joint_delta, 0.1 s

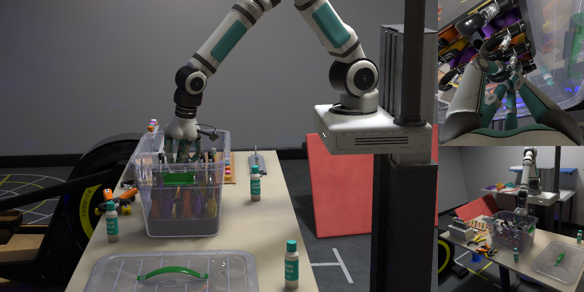R joints -19 28 109 -12 34 17, 590 152 191, 20 -6 -98, 96 21 18, 16, tips 0 -27 147, 7 -3 151, 7 9 149, -5 8 149, -5 -3 150. Torso joints 691. Base. Camera 449 1919 718, 1 -97 -26, -100 0 -3

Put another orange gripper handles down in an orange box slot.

R500507500498493502485t500503499i490505495m494493495r505492495l509505495 B500500500
